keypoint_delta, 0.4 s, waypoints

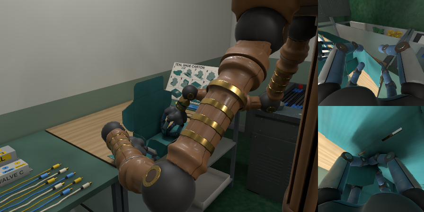R 28 623 1334, -44 87 19, -55 -10 -83, 5, tips 0 -17 171, 11 -9 168, 1 7 176, -9 -2 177. L -84 600 970, 27 78 56, 22 52 -83, 68, tips 0 44 179, 44 0 179, 0 -44 179, -44 0 179. Base. Camera 642, 0 33 94, 100 1 0

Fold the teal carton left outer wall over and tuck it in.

R499516503499501493505502502t500507496i489509494m499471478r531502476 L480427549512490507516506487t500493498i489500496m500510496r510499497 B500500500
